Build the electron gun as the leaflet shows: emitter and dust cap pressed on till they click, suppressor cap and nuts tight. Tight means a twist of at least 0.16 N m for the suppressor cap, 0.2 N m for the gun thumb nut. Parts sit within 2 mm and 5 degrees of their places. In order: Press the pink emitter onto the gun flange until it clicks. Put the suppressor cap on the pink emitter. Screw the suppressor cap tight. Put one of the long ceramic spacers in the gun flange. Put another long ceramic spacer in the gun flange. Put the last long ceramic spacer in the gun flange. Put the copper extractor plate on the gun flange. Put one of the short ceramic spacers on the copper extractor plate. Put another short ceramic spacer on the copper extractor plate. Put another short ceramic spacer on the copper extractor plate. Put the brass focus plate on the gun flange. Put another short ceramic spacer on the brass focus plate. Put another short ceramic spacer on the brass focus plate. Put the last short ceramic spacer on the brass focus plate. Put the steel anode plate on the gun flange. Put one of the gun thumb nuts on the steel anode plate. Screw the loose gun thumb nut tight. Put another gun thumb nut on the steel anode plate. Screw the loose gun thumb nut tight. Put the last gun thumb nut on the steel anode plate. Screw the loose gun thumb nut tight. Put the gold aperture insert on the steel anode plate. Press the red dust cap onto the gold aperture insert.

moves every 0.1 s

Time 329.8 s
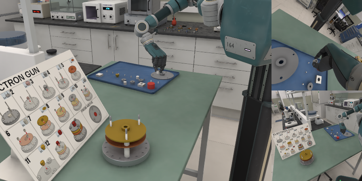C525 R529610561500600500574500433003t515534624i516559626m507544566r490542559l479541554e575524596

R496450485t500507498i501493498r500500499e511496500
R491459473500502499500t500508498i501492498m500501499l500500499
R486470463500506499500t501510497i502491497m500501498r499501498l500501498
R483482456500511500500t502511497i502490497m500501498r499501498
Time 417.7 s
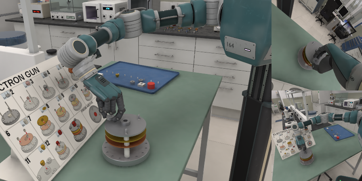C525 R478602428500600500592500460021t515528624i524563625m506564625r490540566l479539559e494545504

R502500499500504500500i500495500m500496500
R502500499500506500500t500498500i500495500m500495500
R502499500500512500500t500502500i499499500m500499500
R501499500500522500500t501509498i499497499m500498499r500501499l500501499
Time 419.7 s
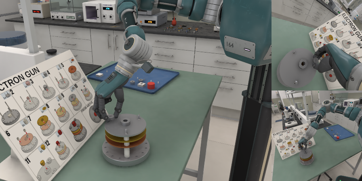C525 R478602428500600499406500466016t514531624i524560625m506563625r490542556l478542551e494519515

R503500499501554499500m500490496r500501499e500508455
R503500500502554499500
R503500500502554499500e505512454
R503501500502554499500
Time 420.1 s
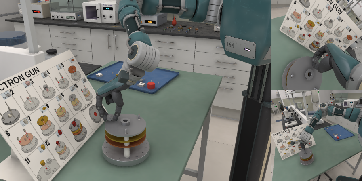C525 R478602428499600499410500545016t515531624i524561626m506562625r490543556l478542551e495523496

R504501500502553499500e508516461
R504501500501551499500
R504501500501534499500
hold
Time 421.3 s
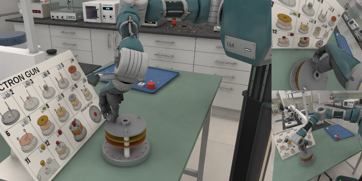C525 R478602427500600499444500583022t516528624i525565626m506565626r490543556l478542551e498529484

R502500500500482500500i499507499m500506499r500500503l500499504
R502499500500468501500m500504500r500499503l501497504e496488517
R502499500500456501500i500503499m500501500r500498507l500499504
R502498500500450500500t499500500i500499500r500499504
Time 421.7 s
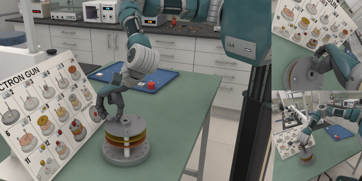C525 R479602427500600500409500542031t516525624i524571625m506570625r490541561l478540555e496524492

R501499500500449500500r500500504l501499503e495487537
R501499500499450501500r500500502l501498503
R501499499499450501500r500500502l501499503
R501499500499449500500r500500502e500496543
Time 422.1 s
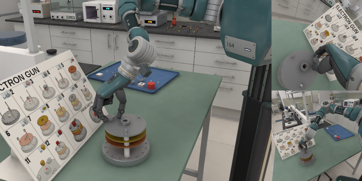C525 R479602428500600501406500467030t515525624i524569625m506569625r490541564l479539558e494521510

R501499500499450500500r500500502
R501498500499455501500l500500501e503495529
R501499499499460500500r500499501e504487516
R500499499499464500500
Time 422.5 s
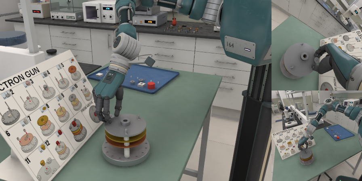C525 R479602428500600501446501416030t515525624i524569625m506569625r490540566l479539559e496516522

R500498499499471500500
R499498499499476500500
R499499499499478501500e498513508
R499500499499477501500e495534513
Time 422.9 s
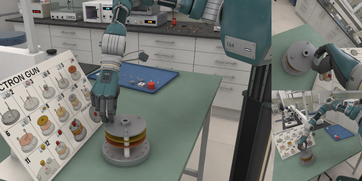C525 R479602427500600500481500402030t515525624i524569625m506569625r490540566l479539559e496516523

R500500501500474500500e495548515
R501500501500470500500
R501500500500467501500
R501500499500461501500
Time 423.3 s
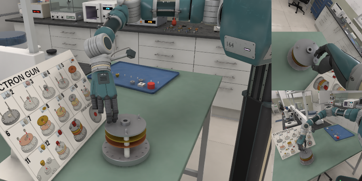C525 R479602428500600500528500404030t515525624i524569625m506569625r490540566l479539559e494533526

R502500500500455501500e498538474
R502501500500451501500
R501502500500450500500
R502499498500464500500
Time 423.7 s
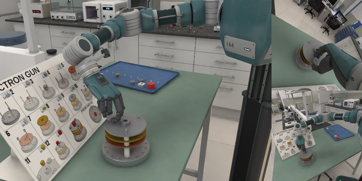C525 R479602427501600499584499445030t515525624i524569625m506569625r490540566l479539559e494544511

hold
R501499501501497501500
Re500496497
hold
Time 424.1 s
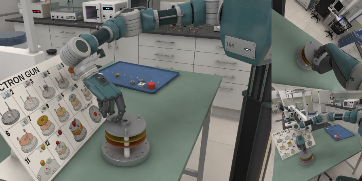C525 R479602428500600500587500451030t515525624i524569625m506569625r490540566l479539559e494544507

hold
R502500499500501500500m500499500
R502500500500502500500t500504500i500496500m500495500
R502500500500502501500
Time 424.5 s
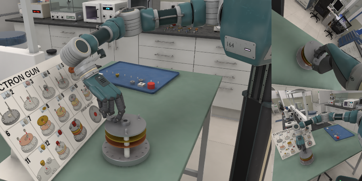C525 R479602428500600500586500449026t515526624i524567625m506567625r490540566l479539559e494544507

R501499500500502501500t500504500i500496500m500495500
R501499499500503500500t500499500i500496500m500495500
R502499499500505500500i500496500m500495500
R502499500500511500500i500496500m500495500
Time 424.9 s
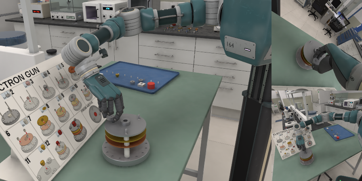C525 R479602427500600500582500443021t515526624i524562625m506561626r490540566l479539559e494544509

R501499500500518500500i500495500m500495500
R501500500500533500500i500495500m500500499e500497529
R501500500500545500500i500495500
R501499501500545500500t501507499i499498499m500495498r500500499e503484536
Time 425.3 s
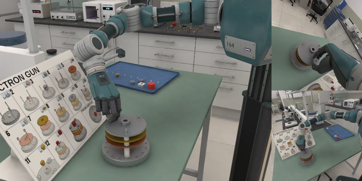C525 R479602427500600500543500410020t515526624i524558626m506563626r490540566l479539559e494542521

R500499500500541500500t501513497i498496498m500491497r500500497l500501498e502475524
R500499499500538500500t502518496i498494497m500488496l501500497
R500499500500534500500i498493497r500500497l501501497
R501499500499531500500r500500497l501501497
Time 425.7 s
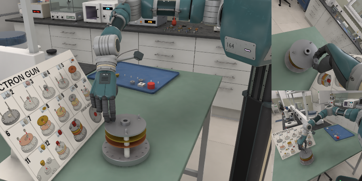C525 R479602427500600501490501401016t516529624i524559625m506562626r490540563l479539557e495531528

R502499500500529500500t501514495m499488495r500500497e501489503
R502499500500530500500r500500497l500500498
R502500500500533500500t501514496r500500497l500500498
R502499501501535500500
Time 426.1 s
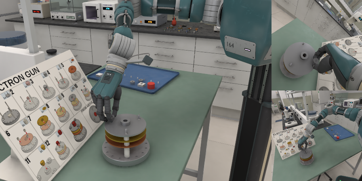C525 R479602427500600500445500416016t515530624i523559625m505562626r491540559l479540554e495529528

R502499501501539499500t500513496r500501497l500501498
R502500500501546499500
R503500500501552500500e496508462
R503500501501554500500i499492497r499501499l500501499
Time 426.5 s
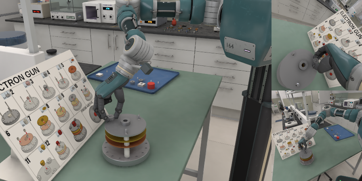C525 R478602427500600499404499472016t515530624i523559625m505562626r491541557l479541552e493532518

R503500501501554499500e499509453
R503501501502554499500
R504501501502554499500t499513496r500502499l500500499e505511454
R505501501502553498500e508503455
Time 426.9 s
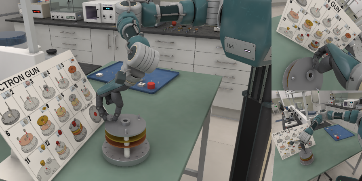C525 R478602427499600499413500550016t515530624i524559625m506561626r490542556l478542551e494536499

R505501501502553498500e510490455
R505501500501554498500e511493459
R506501500501542499500e509500472
R506501500501520498500
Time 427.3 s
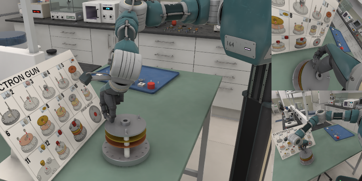C525 R478602428498600500463500593016t515529624i524559625m506561626r490543556l478542551e498533484

hold
hold
R502499500500500500500
hold
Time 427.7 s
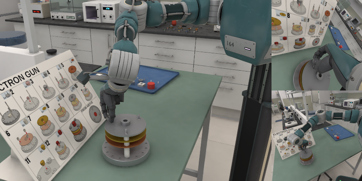C525 R477602428498600499464500593016t515529624i524558624m506561626r490543556l478542551e498533483

Rt499515496i499495498
hold
R501500500500500500500
hold
hold
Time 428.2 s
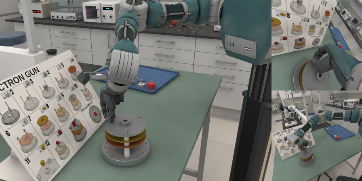C525 R477602428498600499464500593016t515529624i524558624m505561626r490543556l478542551e498533483

hold
Rt498514496i499496499
R504500499500499499500t499507498i499498499m500495498
R506501498500497499500t501500500i500501500m500500501
R506501498500497499500t500499500m500501500
R505500499501497499500t500498500i500501500m500501500
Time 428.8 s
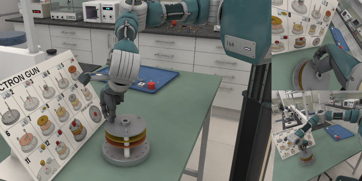C525 R478602428499600499462500592018t516528624i525560625m505562626r490543556l478542551e498533483

R505500499500496499500t499497500i500501500m500502499
R504500499500495500500t499496500i500502500m500503500
R503500499500490500500i499506500m500508499r500499502l500499501
R502500499500482500500t500499501i499507500m500506500r500498506l501498506
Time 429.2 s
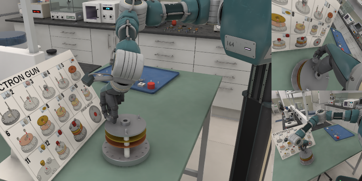C525 R479602427500600500453500588026t515524624i525565625m506566626r490543556l478541551e498533484

R502500500499467500500i499507500r500498504l500499504
R501499500499454501500i499504500m501501500r500499507l500499503e493484526
R501499500500448501500i499500500r500499505l501498503
R502499500500447501500r500499505l501498503e494484537
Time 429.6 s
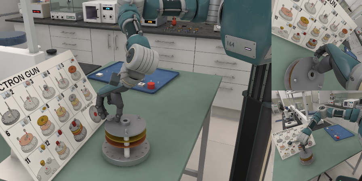C525 R479602427500600500410500544031t515524625i524571625m506570626r490541564l478539556e495527495

R502499500499448500500i500498500r500500502
R501499499499448500500r500500501l500500501e497491544
R501499499499447501500l500501501
R501498499499448501500e501497544
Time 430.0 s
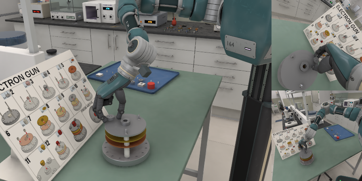C525 R479602427500600500406500466030t515524625i524569625m506570625r490540566l479538558e494523513

R501499500499452501500l500501501e503494534
R501499500499455500500e504487522
R501499499499461500500
R499498499499470500500
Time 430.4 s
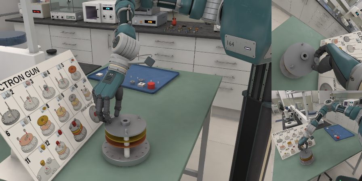C525 R479602428500600501448501414030t515524625i524569625m506570625r490540566l478539559e495518523

R499499499499475500500
R499499499499476500500
R500499499499476501500e498523510
R500499500500473501500e497542514
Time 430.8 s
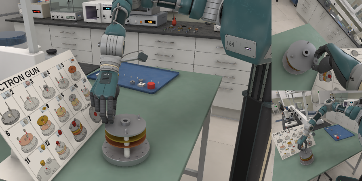C525 R479602427500600500483500401030t515524625i524569625m506570625r490540566l478539559e495520525

R500500501500471500500e497550509
R501500500500469500500e499546501
R502501500500463501500e499542487
R502501500500455501500
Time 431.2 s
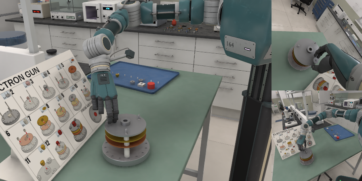C525 R479602428500600500532500405030t515524625i524569625m506570625r490540566l478539559e494540525

R501500500500450500500
R502500499500448500500e499506451
R502500498500461501500
R502499499500482501500
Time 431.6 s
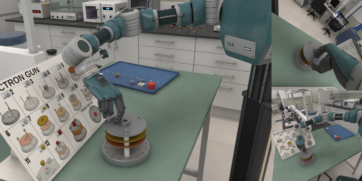C525 R479602427501600499585499447030t515524625i524569625m506570625r490540566l478539559e494544508

hold
hold
hold
hold
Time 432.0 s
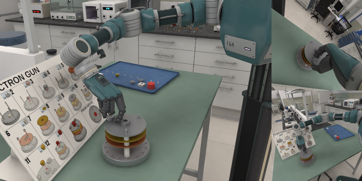C525 R479602428500600499587499451030t515524625i524569625m506570625r490540566l478539559e494544507

R501500499501501500500t500505499i500497500m500496500
R501499499501502500500t500507499i500496500m500495500
R501499500500502501500i500496500m500495500
R502499500500502501500t500499500i500496500m500494500
